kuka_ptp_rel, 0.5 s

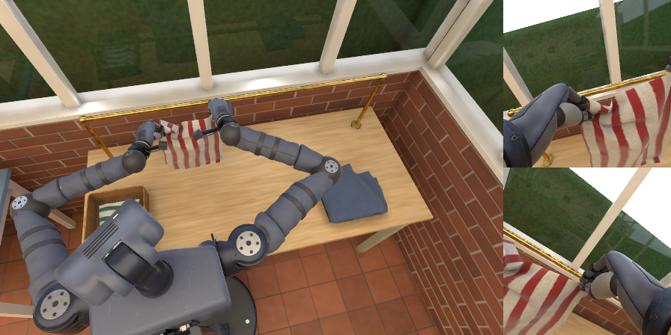R joints 93 68 -83 123 37 -62 73, 590 -264 453, 51 6 -86, 86 -7 50, 0, tips 15 39 125, 21 51 126, 4 49 126, -12 47 122, -27 49 109. L joints 84 22 -85 106 23 -66 101, 604 -72 397, 38 -46 -80, -91 -3 -42, 0, tips 15 -43 126, 26 -50 126, 4 -49 126, -13 -47 122, -28 -49 109. Torso joints 812. Base. Camera -104 -151 1273, 46 -19 -87, -32 -95 3

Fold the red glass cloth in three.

R: PTP_REL {A1 -0.02, A2 -0.22, A3 -0.03, A4 -0.20, A5 -0.03, A6 -0.16, A7 0.02}
L: PTP_REL {A1 -0.11, A2 -0.09, A3 -0.01, A4 -0.09, A5 -0.56, A6 -0.24, A7 0.21}
